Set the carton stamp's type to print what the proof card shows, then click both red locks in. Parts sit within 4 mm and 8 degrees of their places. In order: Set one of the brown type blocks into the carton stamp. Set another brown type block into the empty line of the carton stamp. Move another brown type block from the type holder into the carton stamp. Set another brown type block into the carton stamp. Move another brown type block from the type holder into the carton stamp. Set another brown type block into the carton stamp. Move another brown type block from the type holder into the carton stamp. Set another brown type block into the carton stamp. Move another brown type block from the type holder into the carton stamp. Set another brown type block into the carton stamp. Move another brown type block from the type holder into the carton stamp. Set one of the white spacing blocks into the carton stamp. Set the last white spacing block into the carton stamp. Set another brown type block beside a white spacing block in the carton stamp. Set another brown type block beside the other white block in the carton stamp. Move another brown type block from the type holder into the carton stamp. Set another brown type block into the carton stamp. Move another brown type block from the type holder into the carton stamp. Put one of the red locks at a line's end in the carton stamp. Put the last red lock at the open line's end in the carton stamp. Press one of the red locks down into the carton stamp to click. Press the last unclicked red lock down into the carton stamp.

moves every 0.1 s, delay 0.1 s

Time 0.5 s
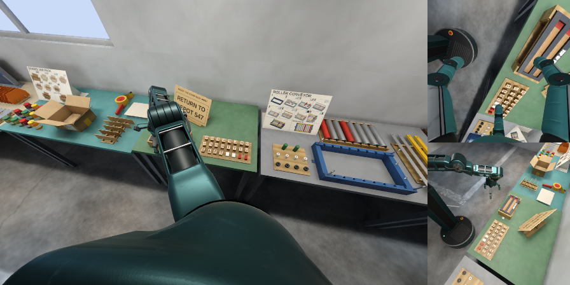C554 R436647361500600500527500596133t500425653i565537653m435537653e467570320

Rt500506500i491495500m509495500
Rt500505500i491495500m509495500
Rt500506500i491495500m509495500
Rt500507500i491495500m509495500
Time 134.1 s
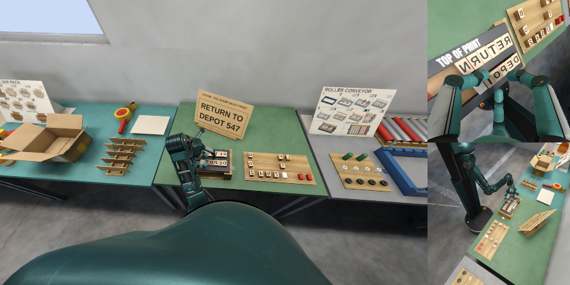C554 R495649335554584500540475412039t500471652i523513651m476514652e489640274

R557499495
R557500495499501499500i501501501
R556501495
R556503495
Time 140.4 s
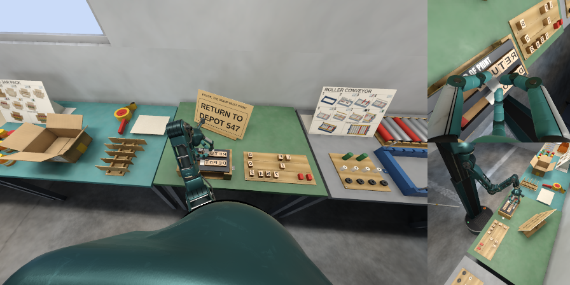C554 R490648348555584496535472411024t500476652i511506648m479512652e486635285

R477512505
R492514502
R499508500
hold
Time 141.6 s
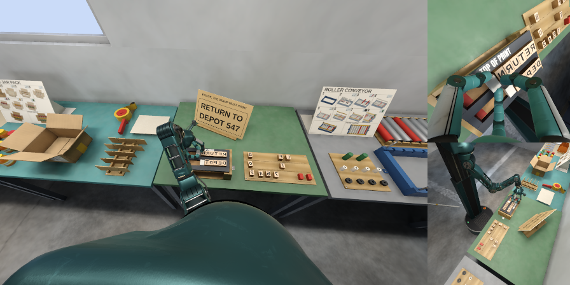C554 R481654349553584496536473411024t500476652i511506648m479512652e482634285

R501504499
R502503500
R502502500
R502501500
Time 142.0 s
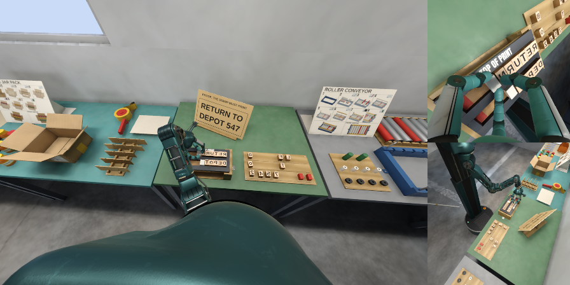C554 R482656349554584496536473411024t500476652i511506648m479512652e483634284

R502500499
hold
hold
hold
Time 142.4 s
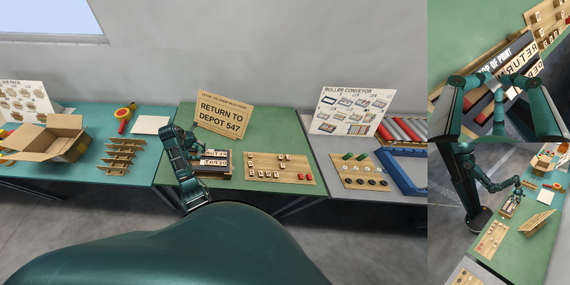C554 R482656349554584496536473411024t500476652i511506648m479512652e483634284

hold
Rt500504499m505497498
Rt500501500m501500500
Rt500499500i501501500m499500500
Rt500498500i502501500m499501500
Rt500498500i503502501m498501500
Rt500498500
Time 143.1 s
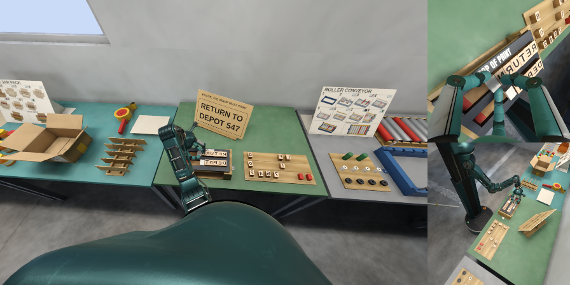C554 R482656349554584496536473411027t500474652i511507648m478513652e483634284

Rt500498500i501501500
Rt500497500
hold
R500500501
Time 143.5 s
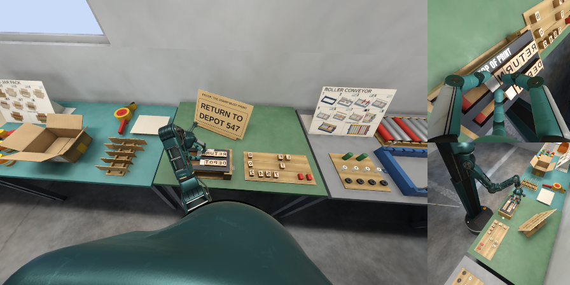C554 R482656349554584496536473411030t500473651i513508648m477513652e483634284

R500494501
R501486500t500498501
R511482498t500500501i506503502
R528485494i508505503
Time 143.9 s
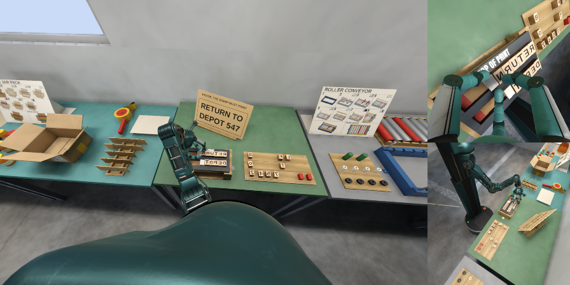C554 R482653349554584496536473411031t500471652i513508648m476514652e483634285

R543491490i509505503m499501500
R552496487i506504503
R555499487
R555500487i502501501
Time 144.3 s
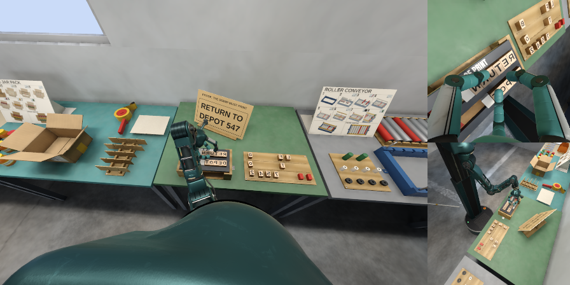C554 R498649346553585496536473411038t500472652i522513651m476514652e490636283

R554500488
R554500488
R554503487
R554508487
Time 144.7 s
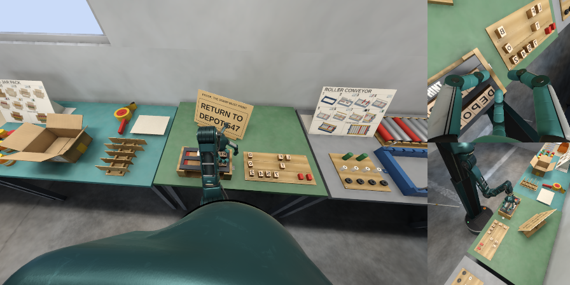C554 R521649340553585496536473411040t500472652i524514652m475514652e501640278

R553513488500500499500
R552516489i501500500
R551518488
R551519488
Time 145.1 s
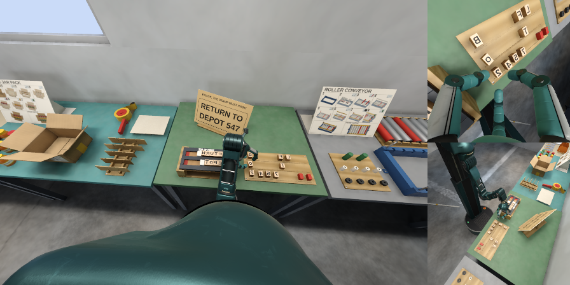C554 R544654335554584496536473411040t500472652i524514652m475514652e509642272

R550518489
R548517489
R539517490500500499500
R525516494
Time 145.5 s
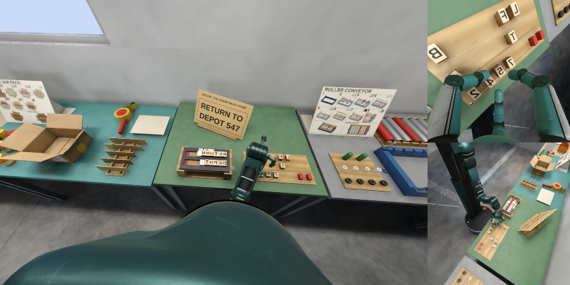C554 R565661330554584496536473411040t500472652i525514652m475514652e515643267

R512512497
R504505499
hold
hold
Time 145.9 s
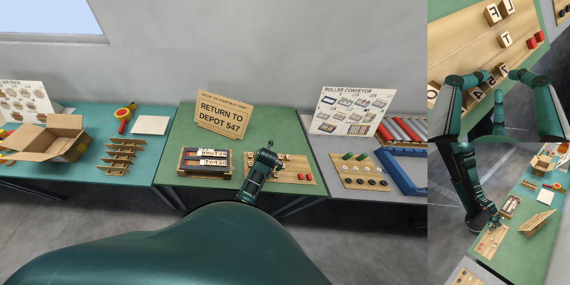C554 R572666329554584496536472411040t500472652i525514652m475514652e517643265

R501504499
R503509497
R503511497
R501511499
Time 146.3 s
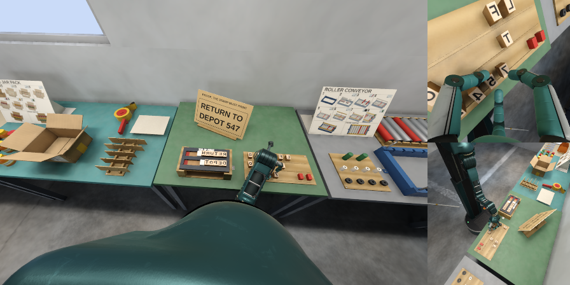C554 R573668328554584496535472411040t500472652i525514652m475514652e516644264

R500509500
R500506500
hold
hold
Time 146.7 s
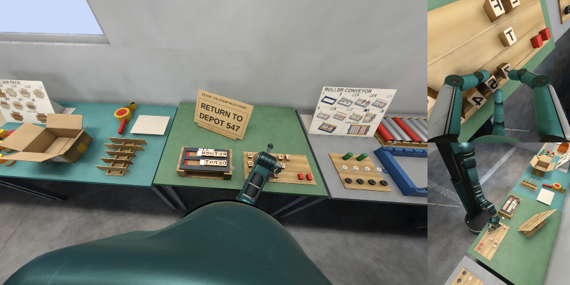C554 R573672328554584496535472411040t500472652i525514652m475514652e516644263

hold
Rt500505500i496498500m504498500
hold
Rt500505500i496498500m504498500
Rt500501499i499499499m501499499
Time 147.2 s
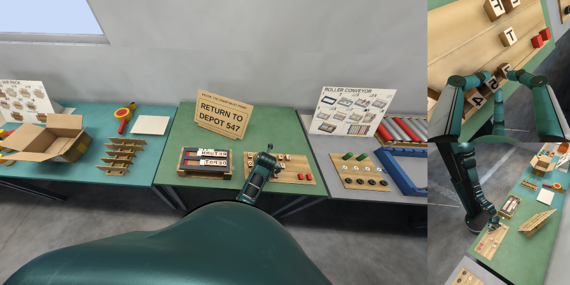C554 R573672328554584496535472411034t500475653i522513652m477513653e516644263

Rt500504498i496497498m506497498
Rt500507497i492495497m510494496
Rt500508497i491495496m511494495
Rt500509497i493496497m511494495
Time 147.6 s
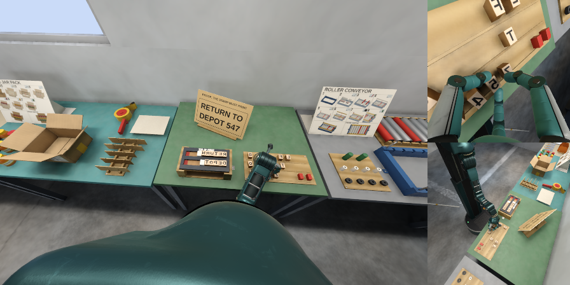C554 R573672328554584496535472411028t500476652i516509650m479512652e516644263

hold
Rm510494496
R500495500
R500487500
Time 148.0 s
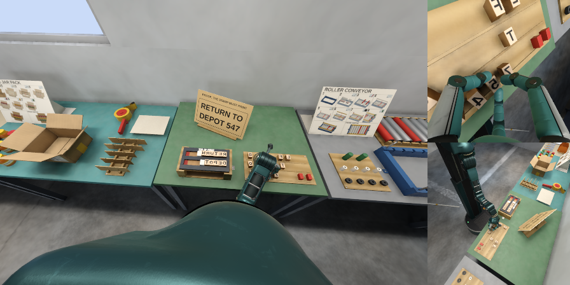C554 R573672328554584496535472411024t500476652i511506648m479512652e516644263

R493479501
R482474502
R469473503
R458477504
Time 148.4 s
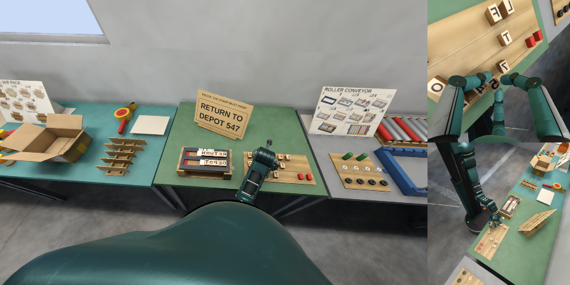C554 R568663328554584496536473411024t500476652i511506648m479512652e516644265

R451481504
R449482505
R450482505
R451482505
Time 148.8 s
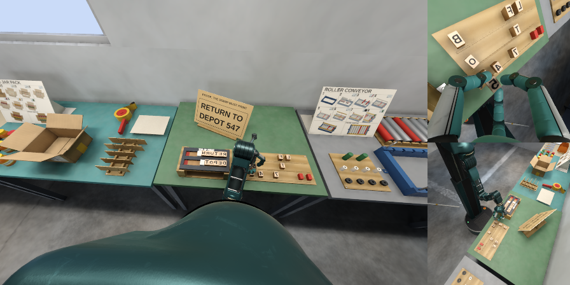C554 R548654330555584496536473411024t500476652i511506648m479512652e511644267

R450484505
R448488505
R448492505500500500500
R447496505
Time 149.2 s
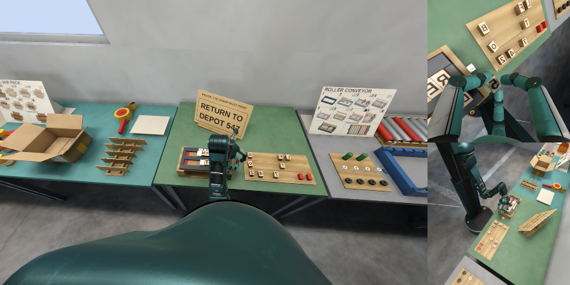C554 R526648332555584496536473411024t500476652i511506648m479512652e503642272

R447499505
R447500505
R447500505
R447500505
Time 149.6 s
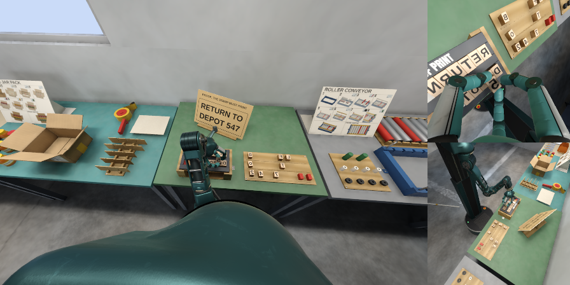C554 R504647334555583496535472411024t500476652i511506648m479512652e494641275

R448500505
R451500505
R463504504
R480512502
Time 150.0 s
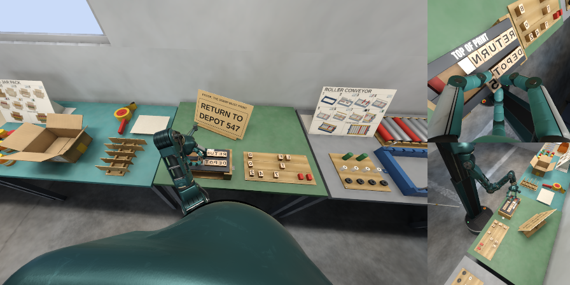C554 R483648336555583496535472411024t500476652i511506648m479512652e484637279

R494513500
R500508499
hold
hold
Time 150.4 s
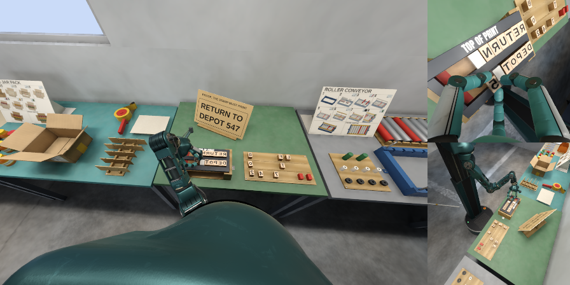C554 R479652336555584496535472411024t500476652i511506648m479512652e482637277

hold
hold
R502502501501500501500
R502503501
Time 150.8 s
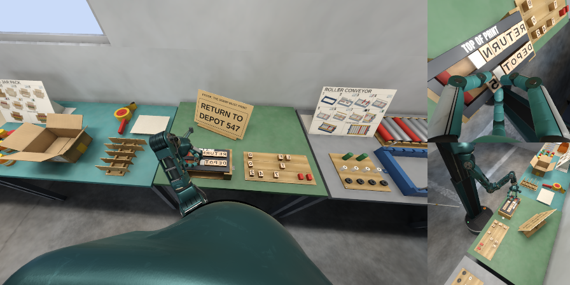C554 R480652336554584496536473411024t500476652i511506648m479512652e482637277

R502504500
R501505500
R501506500
R502505500
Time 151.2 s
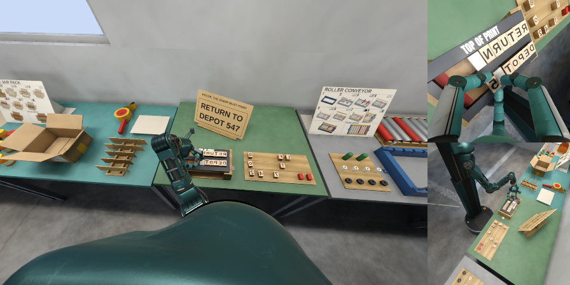C554 R480654337554584497536474410024t500476652i511506648m479512652e483638276

R502505499
R502504500
R502502500
hold
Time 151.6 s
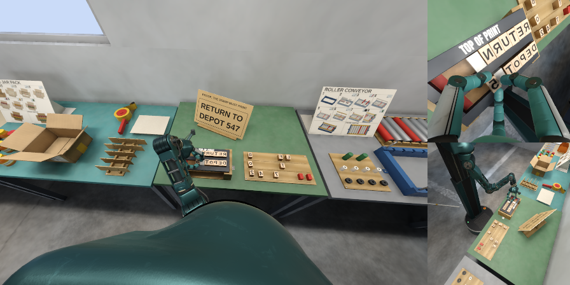C554 R481655337554584497536474410024t500476652i511506648m479512652e484639275

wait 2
Rt500504498m505497498
Rt500501500m501500500
Rt500499500i501501500m499500500
R500499499t500498500i502501500m499501500
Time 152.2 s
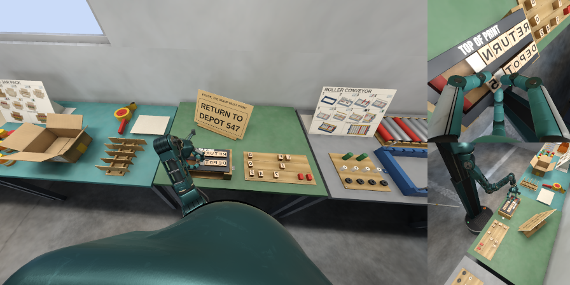C554 R481655337554584497536474410025t500475652i511506648m478513652e484639275

Rt500498500i503502501m498501500
R500500500t500498500m498501500
Ri502501500
Ri505503501
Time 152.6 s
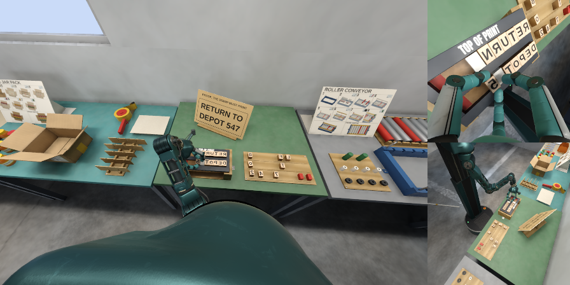C554 R481655336554584497536474410031t500473653i513508648m476514652e484639275

Ri508504503
Rt500499500i508505503
Ri506504503
R500499500i504502502
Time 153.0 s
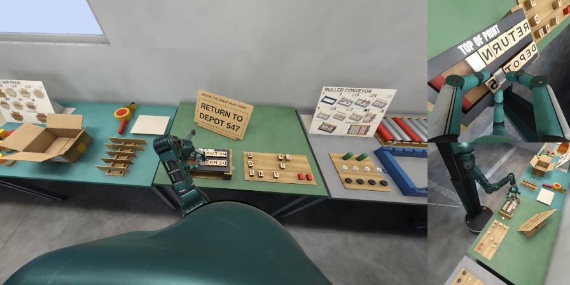C554 R481655337554584497536474410037t500472653i521512651m475514652e484639275

R501494499
R501486499i502501500
R511483500
R528487502
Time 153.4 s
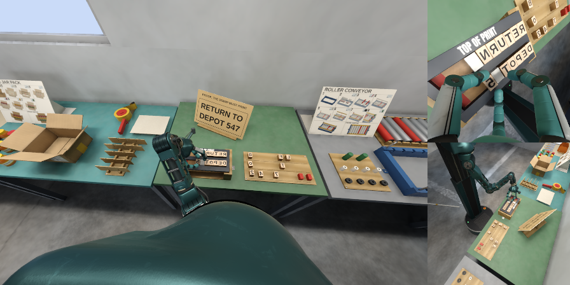C554 R482652336554584497536474410040t500471653i524514652m475514652e484638276

R543492502
R552497502
R555499502
R555500502
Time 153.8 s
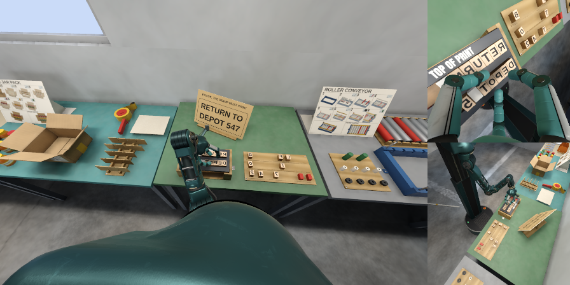C554 R500649337554584497536474410041t500471653i525514652m475514652e490639277

R554499502
R554500502
R555502502
R554505502
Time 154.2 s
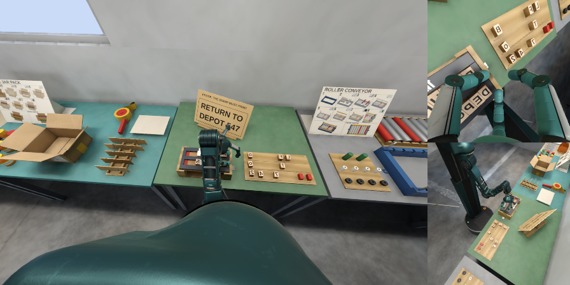C554 R523649338554584497536474410041t500471653i525514652m475514652e500641276

R554507502
R553510502
R553512502500500499500
R553512502
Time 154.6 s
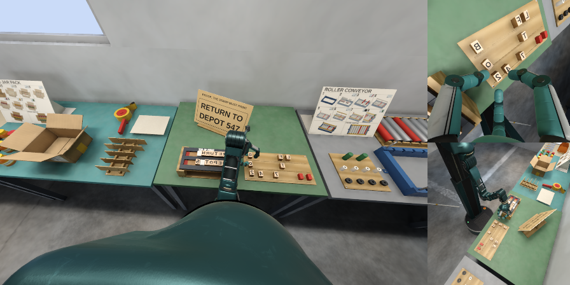C554 R546652339554584496536473410041t500471653i525514652m475514652e509641275

R552512502
R552512502
R553513502
R553512502
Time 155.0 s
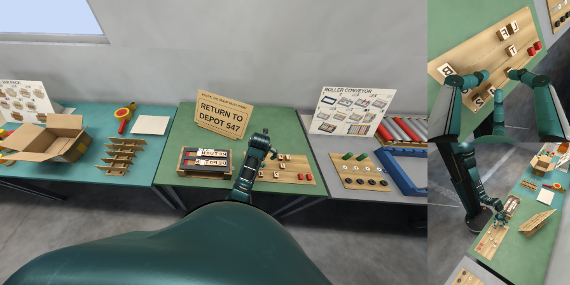C554 R569658340554584496535473410041t500471653i525514652m475514652e518640276

R551512502
R549511502
R540512502
R525513501
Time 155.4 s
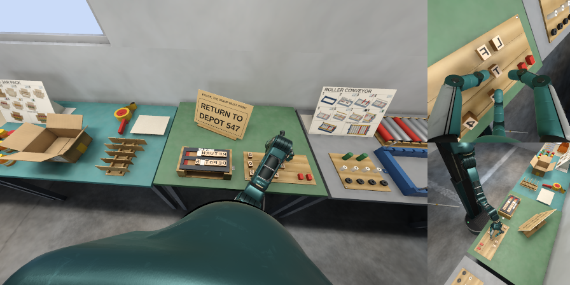C554 R590663341554584496535473410041t500471653i525514652m475514652e528636278

R512510500
hold
R500501500
hold
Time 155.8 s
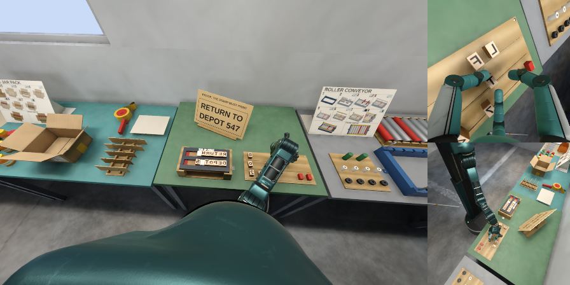C554 R595666341554584496535473410041t500471653i525514652m475514652e531635278

hold
R502504499
R503508498500499500500
R502511497
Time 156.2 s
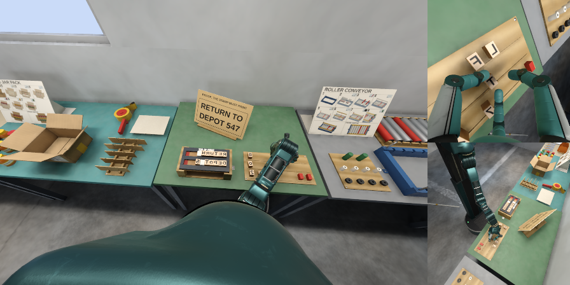C554 R595668341554584497536473410041t500471653i525514652m475514652e531635278

R501511498
R500509499
R500506500
hold
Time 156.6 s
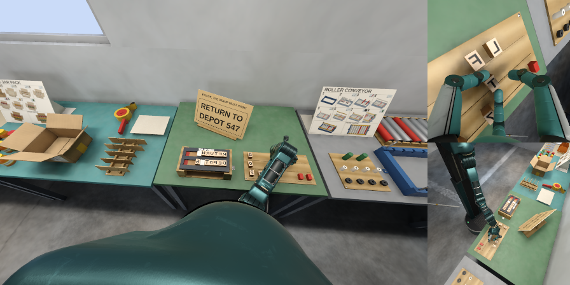C554 R596672340554584497536473411041t500471653i525514652m475514652e531636277

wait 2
Rt500505500i496498500m504498500
hold
Rt500505500i496498500m504498500
Rt500501500i499500500m501499500
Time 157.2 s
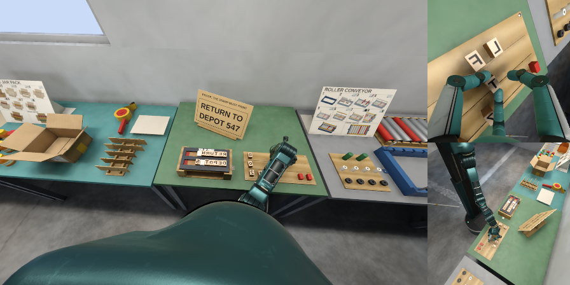C554 R596672340554584497536473411035t500475653i522513652m477513653e531636277

Rt500504498i497498498m506497497
Rt500507497i493496497m510494496
Rt500509496i491495496m512493495
Rm511494495
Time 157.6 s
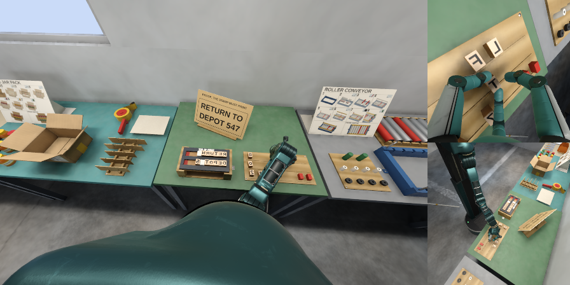C554 R596672340554584497536473411029t500476652i517510650m479512652e530636277

Rt500509496
Rt500509497
hold
hold
R500495500
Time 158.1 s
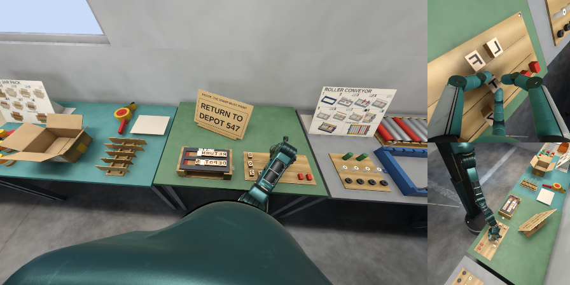C554 R596672340554584497536473411025t500476652i512507648m479512652e531636277

R500486500
R492479501
R479476502
R465477503
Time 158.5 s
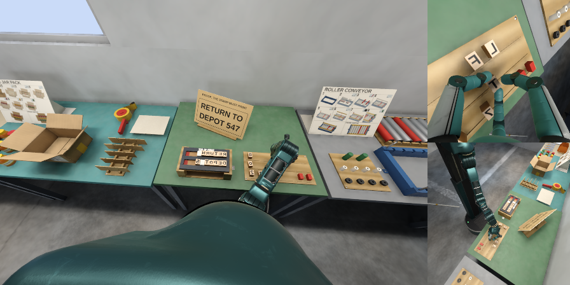C554 R595667340554584497536473411025t500476652i512507648m479512652e531635277

R454481504
R449485504
R447488504
R447488504
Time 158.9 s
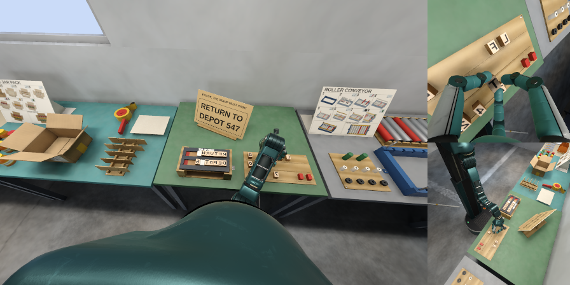C554 R577659342554584497536473411025t500476652i512507648m479512652e523638277

R447488504
R448487505
R447487505
R447487505
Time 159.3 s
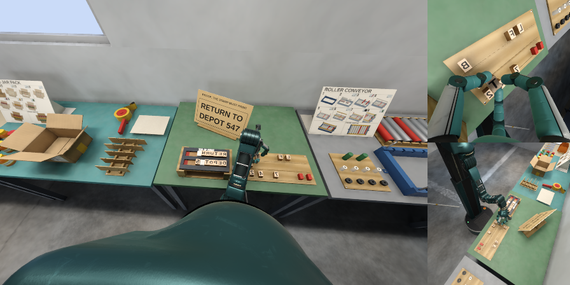C554 R555653343555584497536473411025t500476652i512507648m479512652e514639278

R447488505
R447490504499501500500
R446493504
R446496505
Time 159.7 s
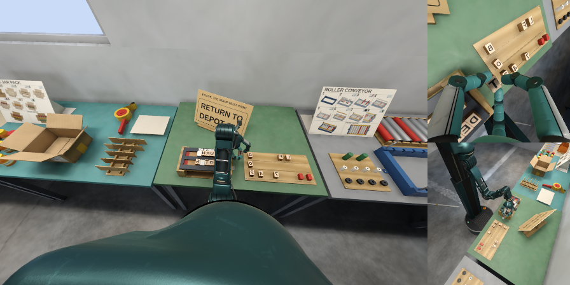C554 R532648345555584497536473411025t500476652i512507648m479512652e505638281

R446499505
R446500505
R445500505
R445500504
